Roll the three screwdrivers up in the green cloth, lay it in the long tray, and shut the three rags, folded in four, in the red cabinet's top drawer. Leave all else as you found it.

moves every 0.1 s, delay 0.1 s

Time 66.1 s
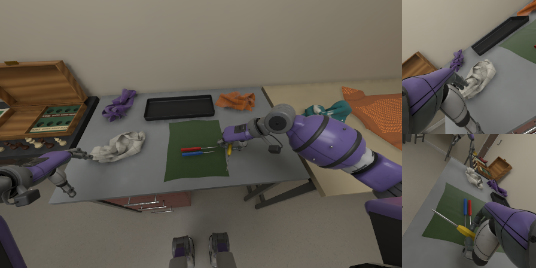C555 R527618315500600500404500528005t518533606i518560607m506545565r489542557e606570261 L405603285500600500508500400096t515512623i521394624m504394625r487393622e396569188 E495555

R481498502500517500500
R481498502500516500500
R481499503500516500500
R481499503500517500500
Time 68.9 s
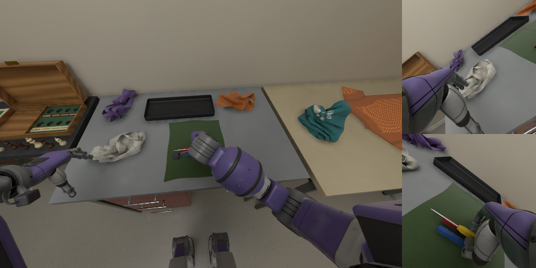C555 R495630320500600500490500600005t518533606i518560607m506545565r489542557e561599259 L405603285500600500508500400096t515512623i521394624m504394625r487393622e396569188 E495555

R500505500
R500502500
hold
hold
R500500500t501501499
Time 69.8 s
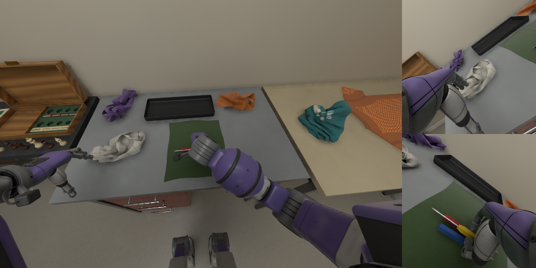C555 R495631320500600500490500600006t518532607i518561608m506545565r489542557e562599258 L405603285500600500508500400096t515512623i521394624m504394625r487393622e396569188 E495555

Rt500497500i500503500
Rt499493501i499507500m500499504r500499504
Rm500500506r500499505
Rt499497500m500500506r500499505
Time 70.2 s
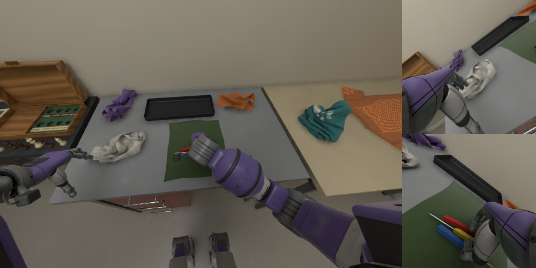C555 R495631320500600500490500600012t518528607i518565608m506544566r489542558e562599258 L405603285500600500508500400096t515512623i521394624m504394625r487393622e396569188 E495555

Rm500500505r501499504
Rr501499503
Rm500500502
Rm500500501r500500501
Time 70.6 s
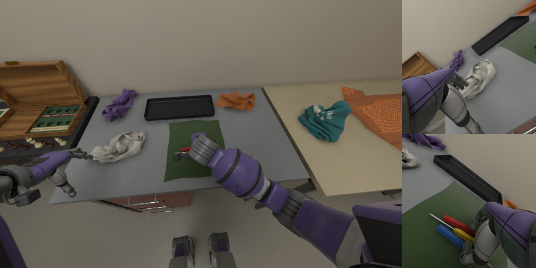C555 R495631320500600500490500600016t517525607i517569608m506544573r490540565e562599258 L405603285500600500508500400096t515512623i521394624m504394625r487393622e396569188 E495555

hold
Rr500500501
R500499500
R500494500
R500488500
R499483500
R501482499
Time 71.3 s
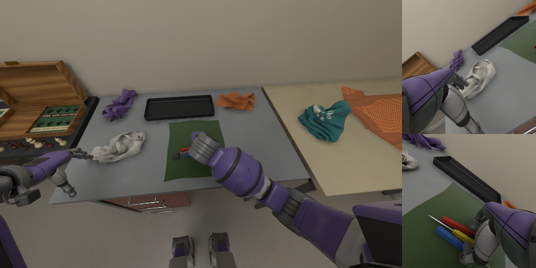C555 R495629320500600500490500600016t517525607i517569608m506544574r490540566e561599259 L405603285500600500508500400096t515512623i521394624m504394625r487393622e396569188 E495555

R507482495
R516483490500501500500
R528485482
R537487477500501500500
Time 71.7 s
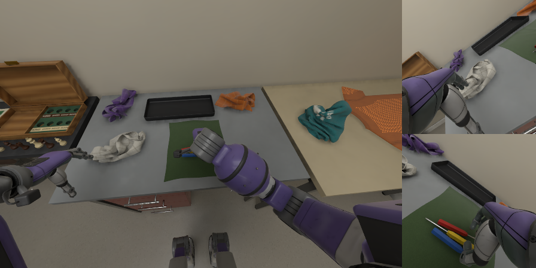C555 R498621318500600500491500600016t517525607i517569608m506544574r490540566e563599259 L405603285500600500508500400096t515512623i521394624m504394625r487393622e396569188 E495555

R537490477e536494483
R530494481e531493486
R517497489
hold
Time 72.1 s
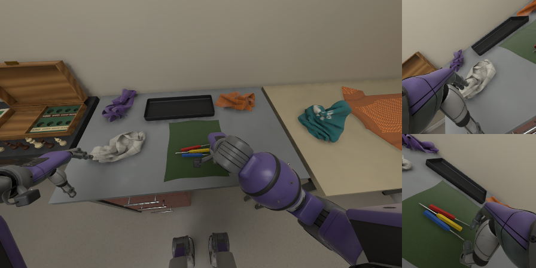C555 R513617309499600500492500600016t517525607i517569608m506544574r490540566e577596251 L405603285500600500508500400096t515512623i521394624m504394625r487393622e396569188 E495555

hold
hold
hold
Rt501498504i499504506m500500505r500500501
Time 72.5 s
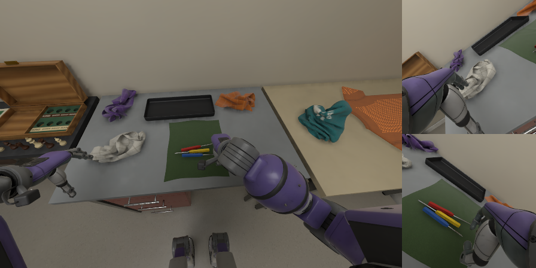C555 R514616308500600500492500600016t517525607i517569608m506544574r490540566e579596251 L405603285500600500508500400096t515512623i521394624m504394625r487393622e396569188 E495555

Rt501488513i500515515m499502521r500498513
Rt500476517i501528516m498523542r498511539
Rt499469511i503530508m498555543r496547553
Rt499477503i505519501m499552526r496564538
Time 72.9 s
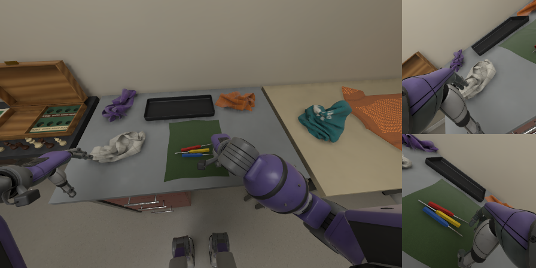C555 R514616308500600500492500600053t517507623i517593625m504556610r489543597e579596251 L405603285500600500508500400096t515512623i521394624m504394625r487393622e396569188 E495555

Rt498488499m500533507r500546514
Rt498495499i502502500m500516500r501520499
Rr501510498
Rt500499500
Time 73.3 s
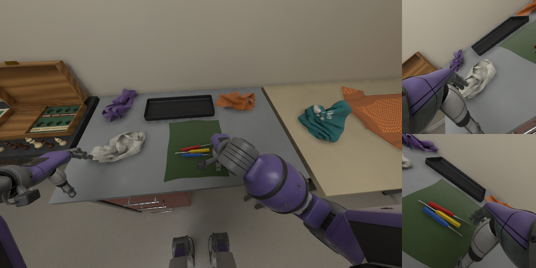C555 R514616308500600500492500600096t515488623i521606624m504604625r488600623e579596251 L405603285500600500508500400096t515512623i521394624m504394625r487393622e396569188 E495555

Rt500507501i500498501m500497500r500498499 L501500500t500498501i500502501m500503500r500503500
R501501499t500511501i500493501m500490500r500489500 L508501501t500492501i500508501m500508500r500508500
R502501498t500514501i500488501m500488500r500488500 L517502503t500489501i500511501m500512500r500512500
R502501498i500488500m500488500r500488500 L525503504t500488500i500512500m500512500r500512500
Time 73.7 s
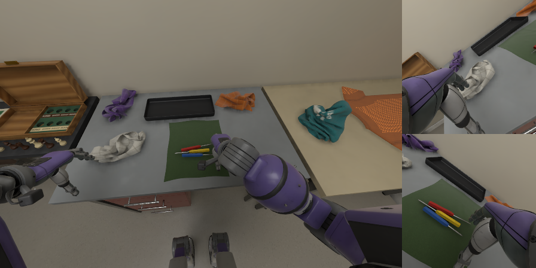C555 R514617308500600500492500600089t515495624i521599626m504599625r488597622e579596250 L407603286500600500508500400091t515506624i521401626m504400625r488399622e396570189 E495555

R502501497501501500500i500490499m500488500r500488500 L528505505t500488500i500511500m500512500r500512500
R503501497i500490500m500488500r500488500 L519504504t500488500i500511500m500512500r500512500
R502501497501500500500t500502498i500488500m500488500r500488500 Lt500486500i500512500m500512500r500512500
R501501498t500508499i500488500m500488500r500488500 Lt500488500i500511500m500512500r500512500
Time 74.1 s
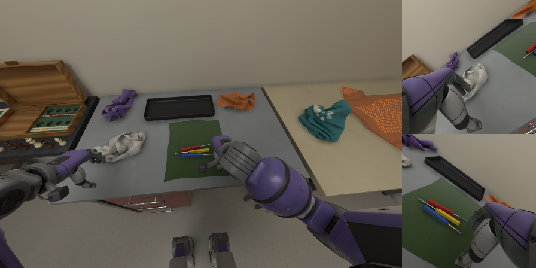C555 R515617307500600501492499600065t515504625i521584625m504583625r488582622e580596249 L416605287500600500508500400060t515491624i521416626m504416625r488415622e396573192 E495555

Rt500511500i500488500m500489500r500495500 Lt500490500i500512500m500512500r500512500
Rt500512500i500495500m500495500r500495500 Lt500492500i500505500m500505500r500505500
Rt500512500i500495500m500496500r500497500 Lt500498500i500505500m500505500r500504500
Rt500501500i500498500m500499500 Lt500497500r500502500
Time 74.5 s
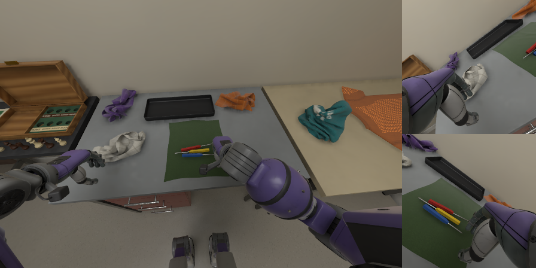C555 R515617306500600501492499600041t515516624i521572625m504572625r488572622e580596248 L416605287500600500508500400036t515478624i521428626m504427625r488427622e396573193 E495555

Rt500503499i500495499m500497499 Li500503500m500502500
Rt500501500i500499500m500499500 L500501501t500499500i500501500r500501500
R501501499t500505500 L505505505t500499500
R503503497t500502500i500500501 L510511510
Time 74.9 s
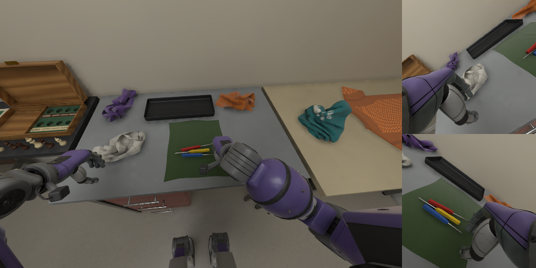C555 R515617306500600501492499600034t515520624i521569625m504569625r488571622e580596248 L416605288500600500508500400031t515477624i521430626m504430625r488429622e396573193 E495555

R504504496501500500500t500506499i500497499m500498499 L516516514501500500500
R504505495t500501500i500500499m499500500 L520519517
R503505495i500502500m500501500 L524519515
R504505495501500500500t500499501 L526517512501500500500
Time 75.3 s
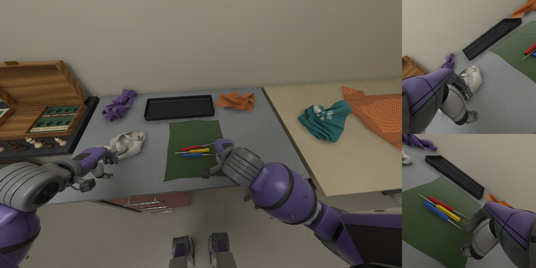C555 R517619304500600502492498600029t515524624i521568625m504569625r488571622e583595246 L423612294500600501508501400031t515476624i521430626m504430625r488430622e397578199 E495555

R504504496 L527514507
R503504496 L530512503
R503505496 L532509500501500500500
R503505497 L533508499
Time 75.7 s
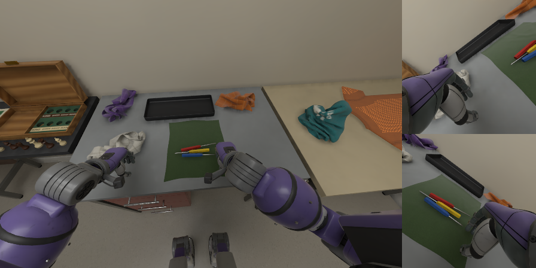C555 R518621303500600503492497600031t515524625i521570625m504570625r488571622e585595243 L435618296500600502508502400031t515476624i521430626m504430625r488430622e404586205 E495555

R503504497 L535508499501500499500
R503504497 L535507499
R502504497 L533507499501501500500
R502504497 L531507499
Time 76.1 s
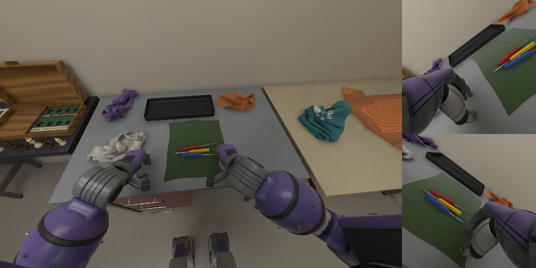C555 R520623301500600503492497600031t515524625i521570625m504570625r488571622e587594241 L450621296500600503508503400031t515476624i521430626m504430625r488430622e414594207 E495555

R502504497 L530506498
R502504497 L529505498
R502504496 L528505498
R501504496 L527505499
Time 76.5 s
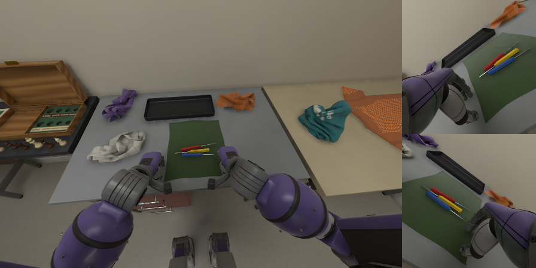C555 R520624300500600503492497600031t515524625i521570625m504570625r488571622e588594239 L462624295500600504508504400031t515476624i521430626m504430625r488430622e424599208 E495555

R501503497 L521504499
R501503498 L514503499
L507501499
hold
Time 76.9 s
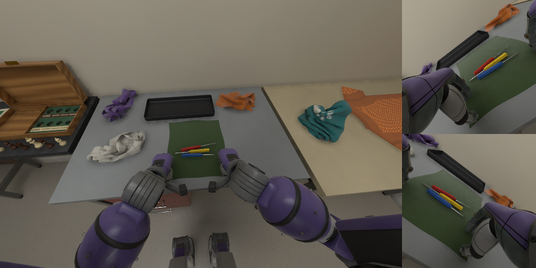C555 R521626299500600503492497600031t515524625i521570625m504570625r488571622e589593238 L470625295500600504508504400031t515476624i521430626m504430625r488430622e432601209 E495555

L501500500
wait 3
R500502500 L499502500
R500504500 L499505500
R500506500 L500507500
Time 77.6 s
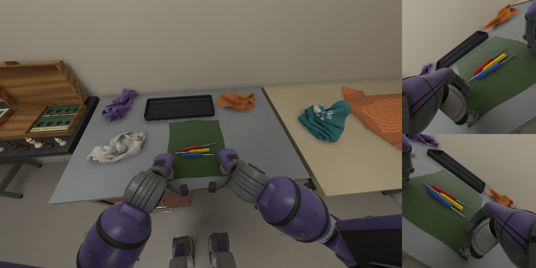C555 R521626299500600503492497600031t515524625i521570625m504570625r488571622e589593237 L471626295500600504508504400031t515476624i521430626m504430625r488430622e432601209 E495555

R500508500 L500508500
R500509500 L500508500
R500508500 L500508500
R500506500 L500506500
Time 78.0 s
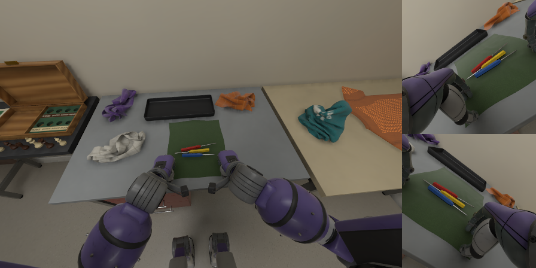C555 R521629299500600503492497600031t515524625i521570625m504570625r488571622e589593236 L471629295500600504508504400031t515476624i521430626m504430625r488430622e432601208 E495555

R500505500 L500505500
hold
hold
hold
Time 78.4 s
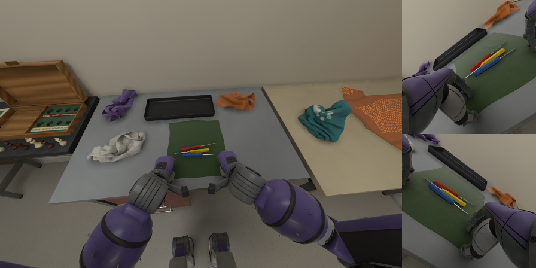C555 R521631299500600503492497600031t515524624i521570625m504570625r488571622e589593236 L471631295500600504508504400031t515476624i521430626m504430625r488430622e432601207 E495555

R500502501t500503500i500497500m500498500r500497500 L500501501t500498500i500503500m500503500r500503500
R500502502t500505500i500495500m500495500r500495500 L500501502t500495500i500506500m500505500r500505500
R500502503t500506500i500495500r500495500 L500501503i500506500m500505500r500505500
R500502503t500506500i500495500m500495500r500495500 L500502503t500495500i500506500m500505500r500505500
R500502503t500505500i500495500m500495500r500495500 L500502503t500495500i500506500m500505500r500505500
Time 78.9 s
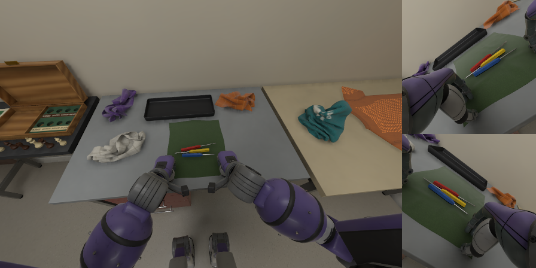C555 R521631299500600503492497600023t514528625i521565625m504565625r488566622e588593237 L471631295500600503508503400022t515473625i521436626m504435625r488435622e432601208 E495555

R500502504t501505500i500495500m500495500r500495500 L499502504t500494500i500506500m500505500r500505500
Rt501506500i500494500m500495500r500495500 L499502504t500493500i500506500m500505500r500505500
R500502504t501506500i500494500m500495500r500495500 L499502504t500493500i500506500m500505500r500505500
Rt500506500i500494500m500495500r500495500 L500502503t500493500i500507500m500505500r500505500
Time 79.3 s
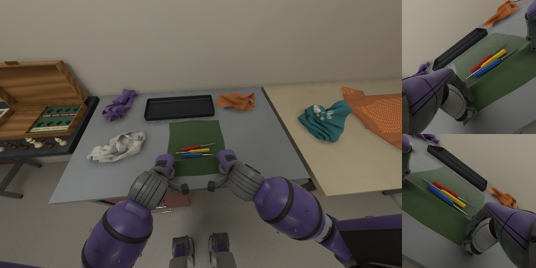C555 R520631300500600503492497600011t515533625i521558626m504559625r488559622e588594237 L471631297500600503508503400012t515470625i521444626m504441626r488441622e432601209 E495555

R501503503t500506500i500494500m500495500r500495500 L500502503t500492499i500507499m500506500r500505500
Rt500506500i500494500m500495500r500495500 Lt500491499i500507498m500506500r500505500
Rt500507500i500493499m500495500r500494500 Lt500492499m500506500r500505500
Rt500508499m500495500r500494500 Lt500493499m500506499r500506500
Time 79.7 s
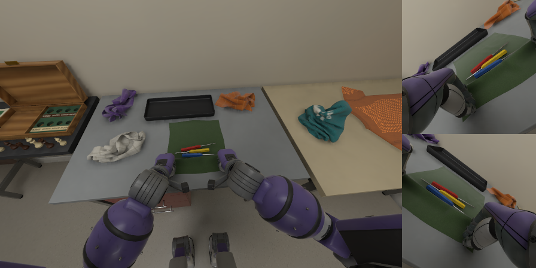C555 R520631301500600503492497600000t515539625i521551626m504553625r488553622e588594238 L471631297500600504508503400000t515463625i521451625m504449626r488447622e433602210 E495555

R501503501t500508499m500495500r500495500 Lt500492499r500505500
Rt501509497i499495498m500499499 Lt500492499
Rt502520492i498488495m500496497 Lm500501500
Rt504531486i497481491m501491495 L499502501t501490497i499504499m500502499
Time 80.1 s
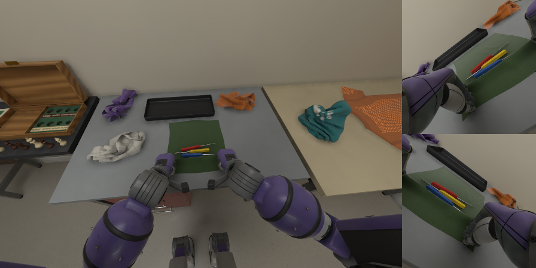C555 R520631301500600503492497600000t514542625i521551626m504550625r488547622e588594238 L471631297500600504508504400000t514460626i521450625m504452625r487453622e433602210 E495555

Rt504532486i498480491 Lt502480492i499510496m501506497
Lt504471486i498516493m501509495
Lt504470485i498518492m501509495
hold
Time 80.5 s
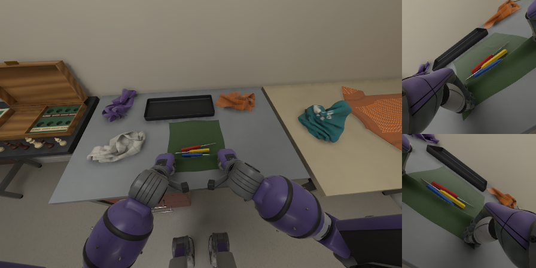C555 R520631301500600503492497600000t514546625i521550626m505549625r488547622e588594238 L471631298500600504508504400000t514455624i522449626m504453625r488453622e433601210 E495555

Lt504474487
hold
Rt504528487i497481491 Lt504475487i500517493
R500502499t503514493i499493497m500500498r499507501 L500501499t503487493i500507497m499500498r499493501
R500502498t502493499i500509500m499510500r499517501 L500501498t501507499i502491500m499484501r499483501
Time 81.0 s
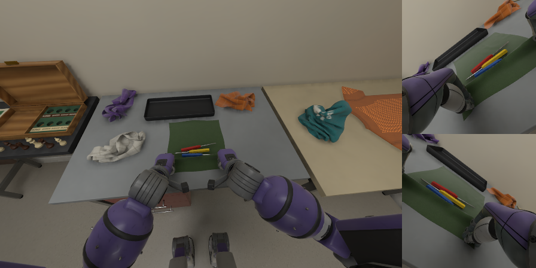C555 R520631302500600503492497600000t514546625i522550626m505549625r488547622e588594238 L470631297500600504508504400000t514456624i517448626m505453625r487453622e433601210 E495555

R501502497t501478500i499515500m499518501r499520500e503497501 L500501497t501517501i502484500m499476502r500480500
R501502497i499520499m499520502r501513499 L501501497t501519501i501483500m500480501
R501501498t500480501i499519499m500513500r501508499 L501501498t500516501i502483499m500488500r501492499
R500502497t500486500i499508500m500508499r501506499 L501501498t500512500i501493499m500494499r500495499
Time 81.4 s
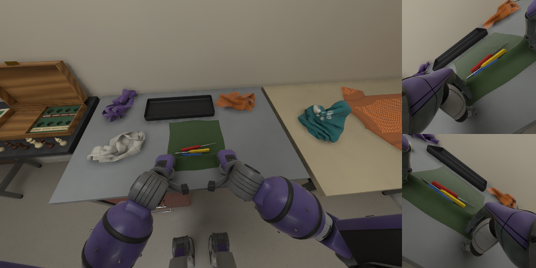C555 R521631301500600504492496600023t515530624i521568625m504568626r487567622e589593238 L471631296500600504508504400023t515470624i520432626m504431626r487432622e432601209 E495555

R500502497t500489500i500501500m500503499r500504500 L500501498t500510501i501499500m500498500
R500502496t500491500m500501500 L500501498t500509501r500498500
R501501496m500499500 L500501497i500502500m500501500
hold
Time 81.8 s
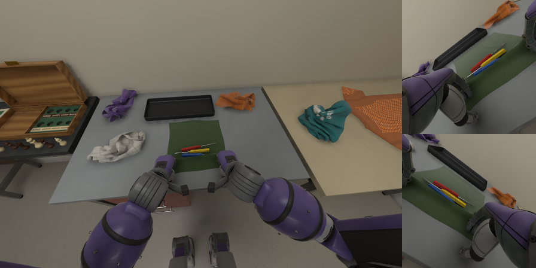C555 R520631300500600503492497600037t515520623i521572625m504573625r487572622e589593237 L471631296500600504508504400035t515478624i521428625m504428625r487428621e432601208 E495555

Rt499496501m500499500
Rt499498501 Lt499504500
R500502499t499499501
Rt499500501 Lt499503501
L500501499t499502501
Rt499500500 Lt499501501
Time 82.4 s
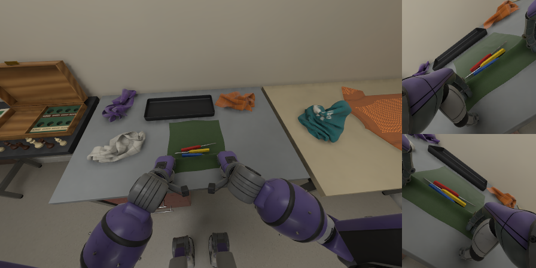C555 R521631299500600503492497600037t515520624i521572625m504572625r487572622e589593237 L471631295500600504508504400036t515480624i521429625m504428625r487428622e432601207 E495555

Rt499500500
Rt500501500 Lt499501500
Lt499501500
R501502501498500499500t500502500 L500502501498500500500
R501503501497500499500 L500502501496500500500t499500500
R500503501496500500500 L500502501495500500500
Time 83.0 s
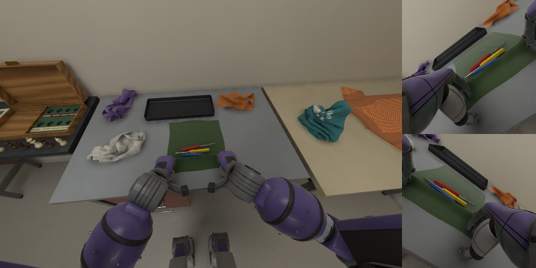C555 R521631299500600501492499600037t515520624i521572625m504572625r487572622e589593237 L471631295500600501508501400035t515479625i521429625m504428625r487428622e432601208 E495555

R500503501496500500500t499503500 L500502501496500500500
Ri500500501 Lt500499500
Rt500501500i500500501
Rm500501501 Lt501499500i500499501
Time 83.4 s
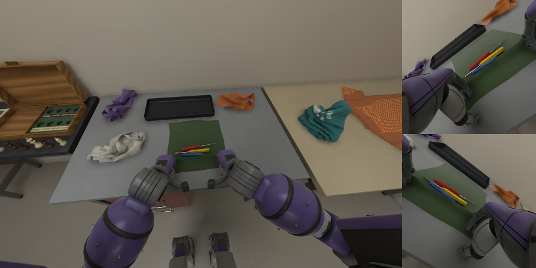C555 R521631299500600498492502600033t515523624i521571625m504571625r487572622e588593239 L471631295500600497508497400034t514479625i521429625m504429625r487428622e433602211 E495555

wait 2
R501503497 L500503497
R501503494i500501501m500501501 L500503495
R501503492 L500503492i500499500
R501503490m500501500 L500503491
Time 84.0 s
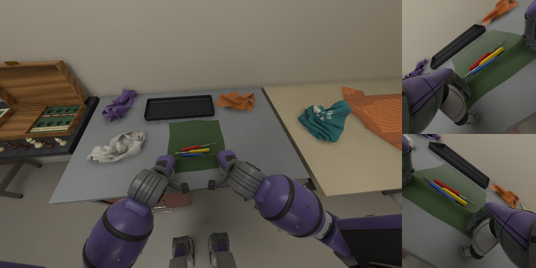C555 R521631299500600498492502600034t515523624i521572626m504571626r487572622e588593238 L471631294500600498508498400035t515478625i521427626m504429625r487428622e433602209 E495555

R501504489498500499500 L501503490
R501504489i500498499 L501502490i500503500
R501503489m500499500 L501502490
R502503490i501497499 L501502491e496498495
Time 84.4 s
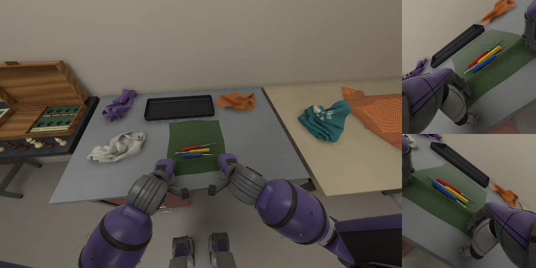C555 R521631295500600498492502600035t515523624i521573626m504572626r487572622e589593236 L471631291500600498508498400035t515478625i521427626m504429625r487428622e433601206 E495555

R501503492m500499500 L501502492i500503499
R501503494i500498500 L500502494
hold
hold
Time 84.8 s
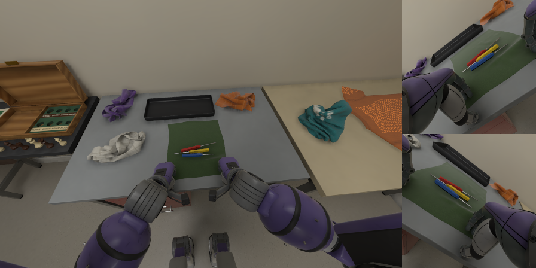C555 R521631292500600497492503600033t515523624i522571625m504571625r487572622e590593234 L471631288500600498508498400034t515478625i521429625m504429625r487428622e432600204 E495555

hold
R501502498
R500499499 L500498500
R500495501500500500500i500500501 L499494502i500500501
R500494506i500501500 L499494505i500499501
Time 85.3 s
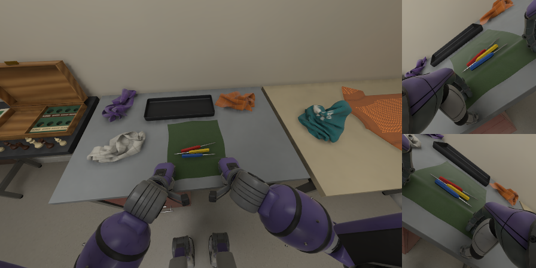C555 R521630291500600497492503600033t515523624i521570625m504571625r487572622e590593234 L471630287500600497508497400033t515478625i521430625m504429625r487428622e432600204 E495555

R500497510 L499496508i500499500
R499499514 L500499510
R498500516 L499500512
R498500515 L499500511
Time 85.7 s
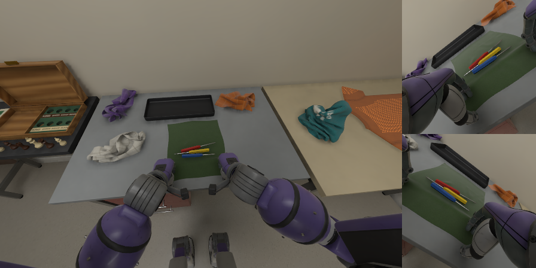C555 R521629296500600497492503600033t515523624i521571625m504571625r487572622e589593236 L471629291500600497508497400034t515478625i521429625m504429625r487428622e432601207 E495555

R499500512 L499500509501500500500
R500503508 L500503506
R500506504e502498504 L500506504
R500506501e502498502 L500506502
